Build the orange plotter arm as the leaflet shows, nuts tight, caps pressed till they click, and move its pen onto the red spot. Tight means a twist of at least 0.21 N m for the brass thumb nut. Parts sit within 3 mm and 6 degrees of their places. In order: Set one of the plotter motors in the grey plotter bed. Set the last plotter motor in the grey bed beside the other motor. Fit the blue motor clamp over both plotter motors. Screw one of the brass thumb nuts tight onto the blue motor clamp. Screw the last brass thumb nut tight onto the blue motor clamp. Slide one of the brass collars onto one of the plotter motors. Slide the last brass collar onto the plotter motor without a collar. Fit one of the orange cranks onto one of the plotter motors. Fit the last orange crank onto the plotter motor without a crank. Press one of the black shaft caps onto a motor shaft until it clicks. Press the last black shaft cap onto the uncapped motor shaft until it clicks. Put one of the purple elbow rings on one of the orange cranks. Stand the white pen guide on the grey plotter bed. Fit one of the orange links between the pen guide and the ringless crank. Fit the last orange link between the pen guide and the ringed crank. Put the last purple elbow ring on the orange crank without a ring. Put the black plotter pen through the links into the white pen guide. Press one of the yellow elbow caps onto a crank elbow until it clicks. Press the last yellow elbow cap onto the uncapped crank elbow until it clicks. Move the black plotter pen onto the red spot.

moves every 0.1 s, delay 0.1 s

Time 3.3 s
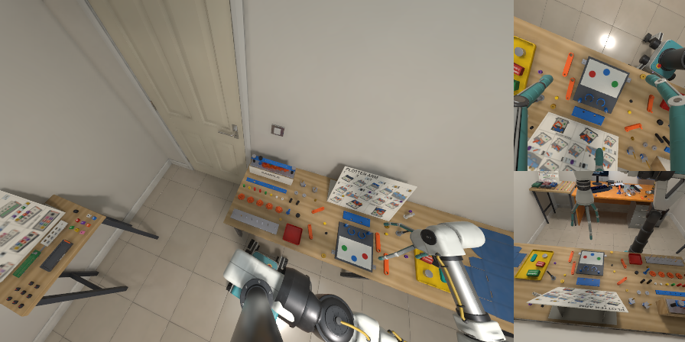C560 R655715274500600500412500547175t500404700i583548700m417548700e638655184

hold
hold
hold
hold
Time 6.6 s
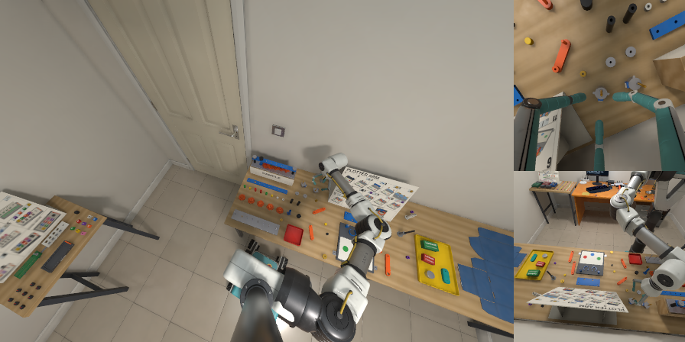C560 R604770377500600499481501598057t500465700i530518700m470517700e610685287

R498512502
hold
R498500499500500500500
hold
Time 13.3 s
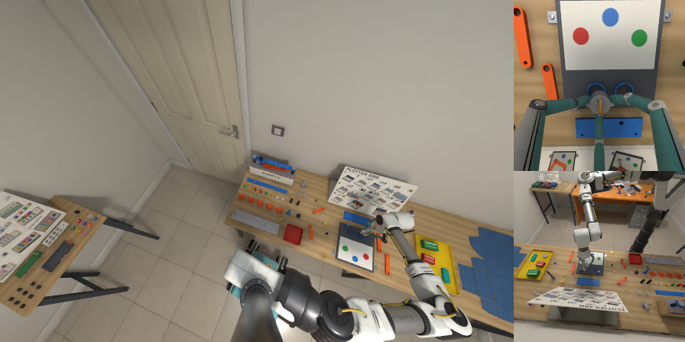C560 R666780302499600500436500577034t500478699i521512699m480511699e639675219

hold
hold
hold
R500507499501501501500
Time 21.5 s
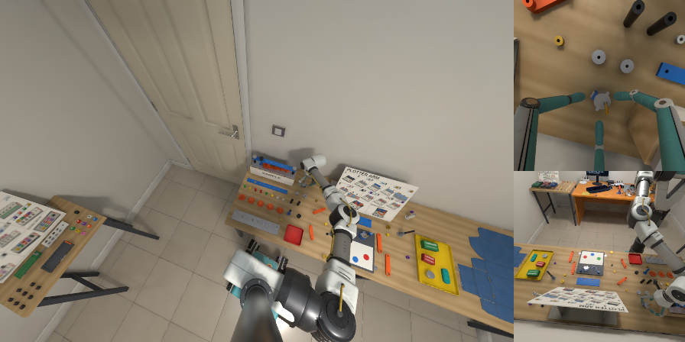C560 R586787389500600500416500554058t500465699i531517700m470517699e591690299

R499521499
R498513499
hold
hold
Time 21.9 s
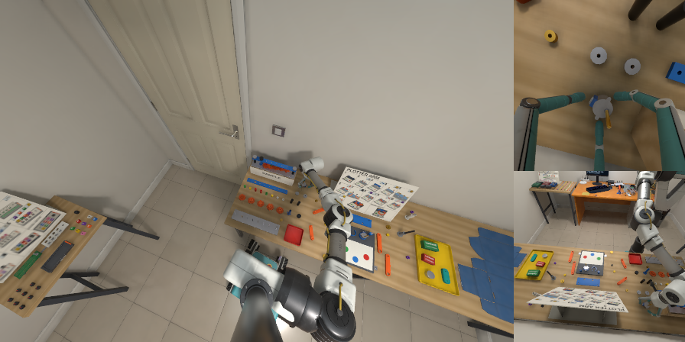C560 R586794389500600500416500554058t500465699i531517700m470517699e586694300

R499499499
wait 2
Rt500504500i495498500m504498500
hold
Rt500504500i495498500m504498500
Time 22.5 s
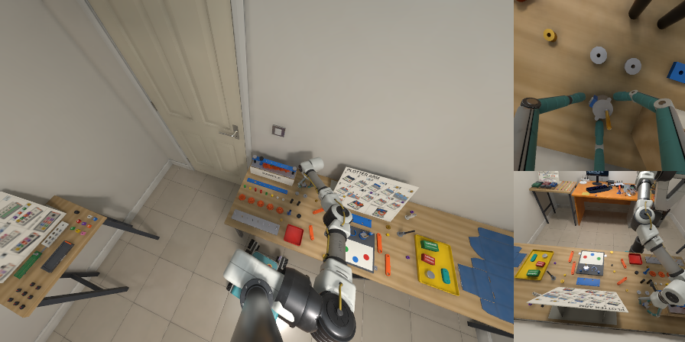C560 R586794389500600500416500554053t500467699i528516700m471517699e586694300

Rt500504500i496497500m504498500
Rt500504500i496497500m504497500
Rt500504500i496497500m504497500
Rt500504500i496498500m504498500
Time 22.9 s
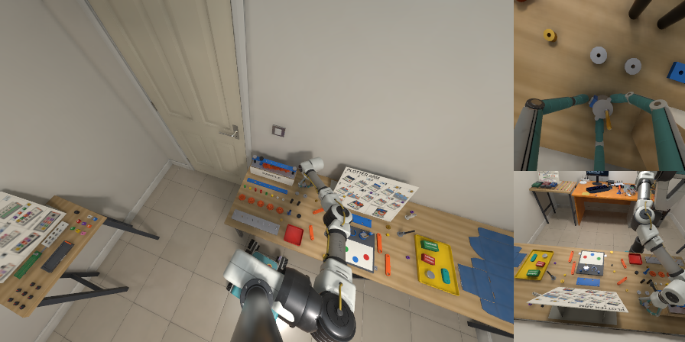C560 R586794389500600500416500554042t500473699i523513700m477513699e586694300

Rt500504500i495498500m504498500
Rt500504500i499500500m504498500
Rt500504499i493496498m506497498
Rt500511496i483490494m516491494
Rt500517494i476486490m523487491
Rt500513496i480489493m518490494
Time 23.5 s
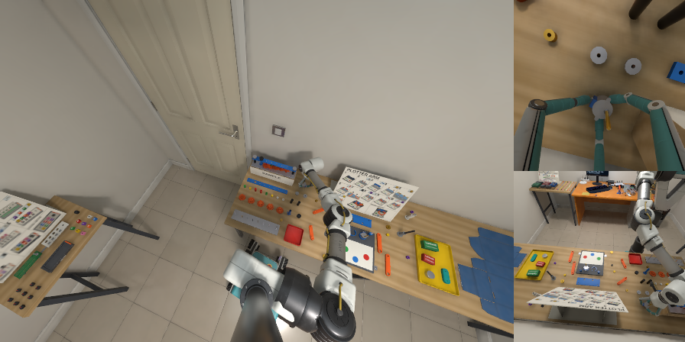C560 R586794389500600500416500554036t500476699i521512700m479512699e586694300

hold
hold
R501486496500497500500
R505472492500493500500e526487493
R514457483500483500500e545479483
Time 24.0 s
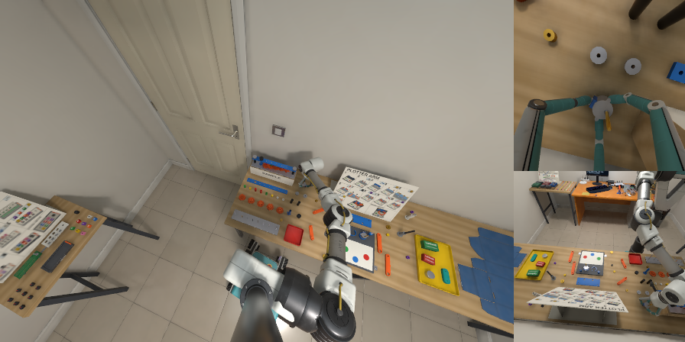C560 R586794389500600500415500553034t500477698i520512699m479512699e587694300

R523449473499473500500
R531452463499464500500t500514496i478489492m521489492
R535459459499460500500t500516495i476487491m524487491
R532471462499464500500t500518495i473486490m526486490
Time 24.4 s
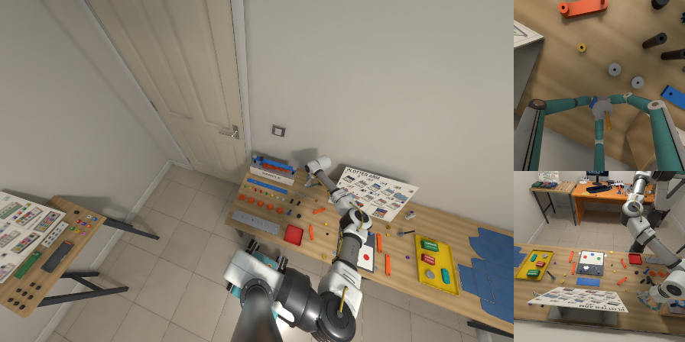C560 R592780382501600500405501531034t500477698i520512699m479511699e604687292

R525480470499472501500
R515489481499483501500
hold
hold
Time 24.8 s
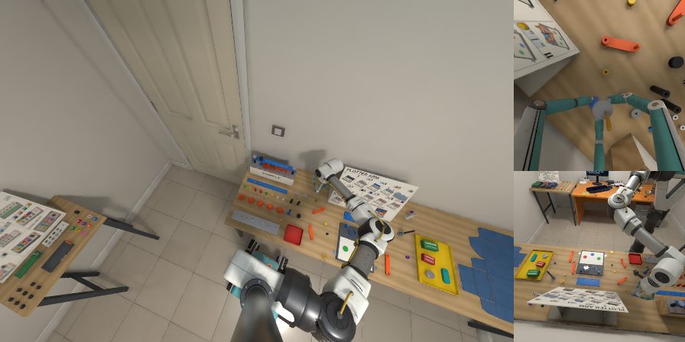C560 R601772372500600500400500495034t500478698i520512699m480511699e616682282

R498497499
hold
hold
Rt500517495m527487490 B498497500
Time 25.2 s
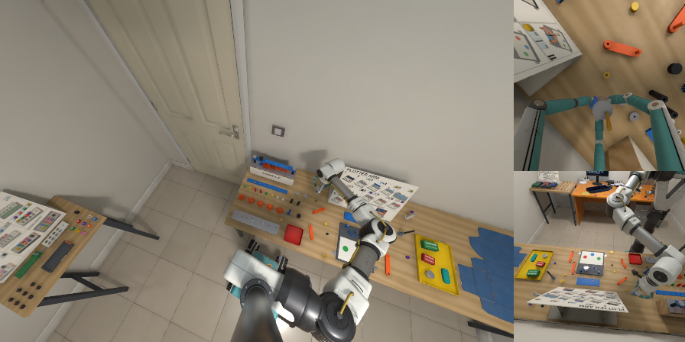C560 R602772371500600500400500494034t500478698i520512699m480511699e616682282

B493487500
B485473500
B478460500
B474452500
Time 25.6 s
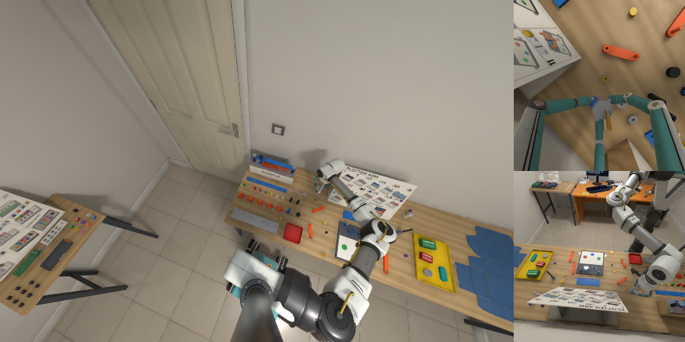C561 R605772369501600499400501494034t500478698i520512699m480512699e623682275

B473449500
B473452501
B476460501
B483471500
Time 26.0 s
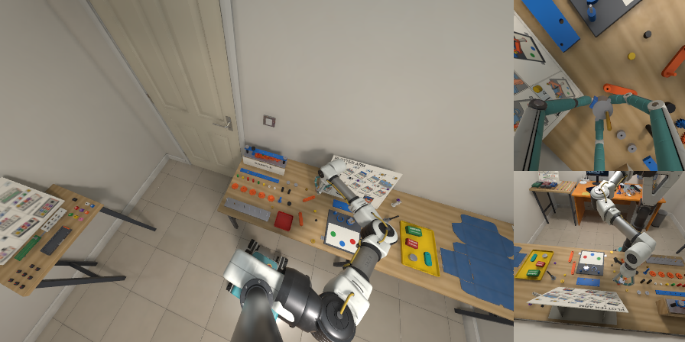C560 R603772370500600500400500494034t500478698i520512699m480512699e617682281

B491485499
hold
R493499504i472487489
hold
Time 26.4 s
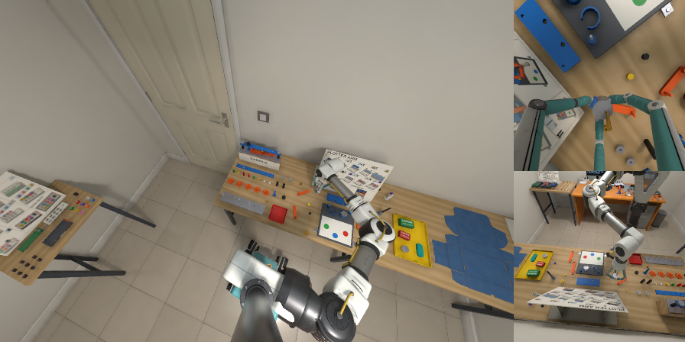C560 R598772373499600500400499494034t500478698i520512699m480512699e611682285

hold
hold
hold
hold
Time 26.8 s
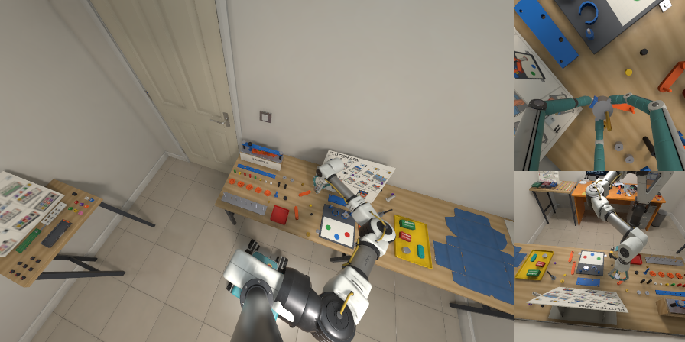C560 R602772371500600499400500494034t500478698i520512699m480512699e617682282

hold
Rt500516495m528488489
hold
hold
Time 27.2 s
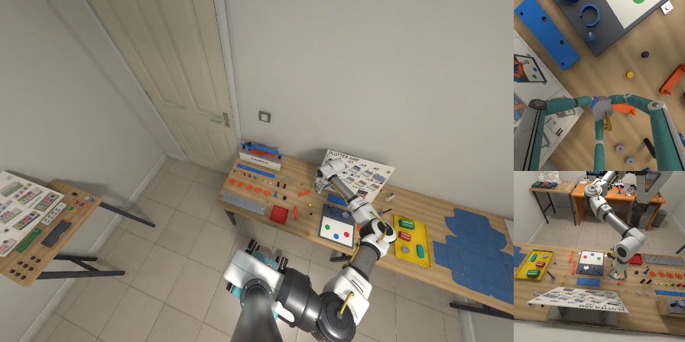C560 R602772371500600500400500494034t500478698i520512699m480512699e616682282

hold
hold
R506493491500493500500
R515488480500484500500
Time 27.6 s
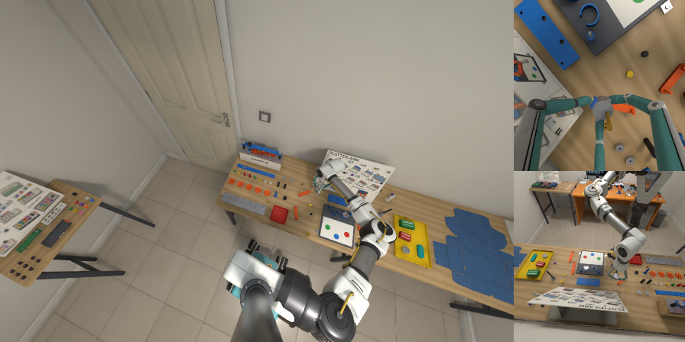C560 R602772371500600500400500494034t500478698i520512699m480512699e616682282

R529487465500471500500
R540492453500459500500
R549501443500451500500
R553509438500448500500e534491440
